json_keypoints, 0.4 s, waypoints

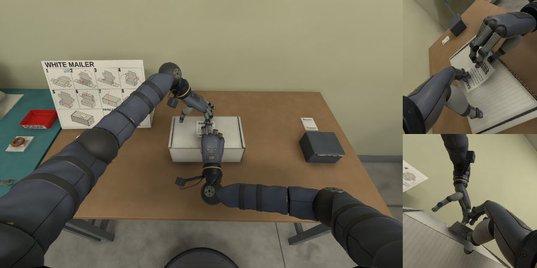R 552 -19 940, 91 0 -41, 41 -1 91, 21, tips 15 26 124, 24 62 125, 6 62 125, -10 41 65, -22 40 58. L 622 28 926, 0 16 -99, 0 99 16, 86, tips 15 5 124, 24 -98 126, 7 -94 124, -13 -111 120, -38 -123 85. Base. Head 0 52. Camera 124 0 1482, 62 0 -79, 0 -100 0
{"right": {"points": [442.4, -19.6, 988.7, 543.7, -19.1, 921.2, 560.3, -19.5, 958.4], "thumb": [14.6, 26.4, 124.5], "index": [24.2, 62.2, 125.5], "middle": [6.0, 62.1, 124.8], "ring": [-10.1, 40.6, 64.6], "little": [-21.9, 39.7, 58.2]}, "left": {"points": [621.5, 9.1, 1044.5, 622.0, 80.5, 934.5, 622.0, -23.7, 917.5], "thumb": [15.1, 4.6, 124.3], "index": [23.5, -97.8, 125.6], "middle": [6.7, -94.1, 124.3], "ring": [-12.6, -111.1, 119.8], "little": [-38.4, -123.5, 84.6]}, "base": [0.0, 0.0, 0.000], "head": [0.000, 0.908]}

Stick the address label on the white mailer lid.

{"right": {"points": [443.6, -19.6, 988.2, 545.5, -19.1, 922.1, 560.8, -19.5, 956.4], "thumb": [15.7, 29.7, 124.7], "index": [24.2, 62.3, 125.5], "middle": [5.9, 62.2, 124.8], "ring": [-10.2, 40.5, 65.7], "little": [-21.0, 38.9, 59.7]}, "left": {"points": [622.2, 8.6, 1039.0, 621.9, 82.7, 930.4, 621.8, -23.4, 911.4], "thumb": [15.0, 4.7, 124.8], "index": [23.6, -97.9, 125.4], "middle": [6.7, -97.5, 124.9], "ring": [-12.4, -111.2, 119.9], "little": [-38.2, -123.0, 85.0]}, "head": [0.003, 0.905]}
